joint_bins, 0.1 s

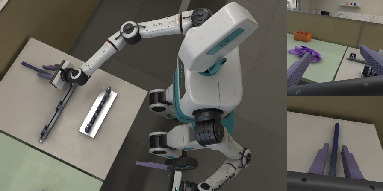R joints 71 1 -94 43 -159 63 92, 754 -131 22, 75 -34 -58, -41 -91 0, 34. L joints -42 5 71 143 108 -54 147, 312 414 250, 99 -15 -7, -13 -95 28, 128. Torso joints 262. Base. Camera 420 566 1585, -9 -35 -93, -99 0 10

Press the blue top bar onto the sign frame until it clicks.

128 128 128 128 128 128 128 67 128 128 128 128 128 128 128 255 128 128 128 128
